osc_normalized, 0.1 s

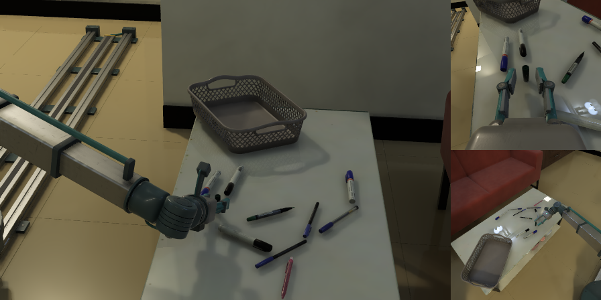R 815 -123 38, 26 89 -37, 96 -28 0, 38. Base. Camera 966 -1604 971, -8 88 -47, 100 9 1

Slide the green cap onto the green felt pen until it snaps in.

[0.000, 0.003, -0.003, 0.000, 0.000, 0.000, 0.22, 0.000, 0.000, 0.000]
